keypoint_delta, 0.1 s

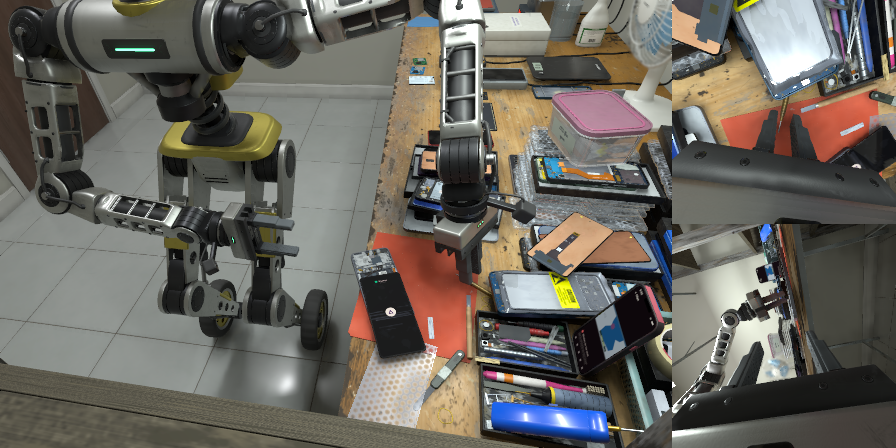R -122 547 557, 97 0 -24, 1 100 0, 60. L 194 544 455, 18 97 -16, -69 0 -73, 19. Camera 1328, -4 68 73, 100 6 0

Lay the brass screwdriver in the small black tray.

R500500500 L505510497503500503497500496
